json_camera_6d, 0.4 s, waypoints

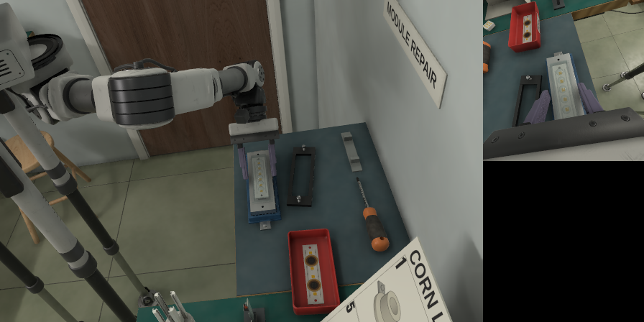R 42 26 976, 13 99 8, -99 12 8, 55. Camera 759, -16 -70 -70
{"arm": {"position": [0.042, 0.026, 0.976], "rotation": [-0.073, 0.095, -0.993, -0.989, 0.120, 0.084], "gripper": 0.055}}

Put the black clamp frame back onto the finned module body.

{"arm": {"position": [0.078, -0.019, 0.971], "rotation": [-0.126, 0.101, -0.987, -0.988, 0.074, 0.133], "gripper": 0.070}}
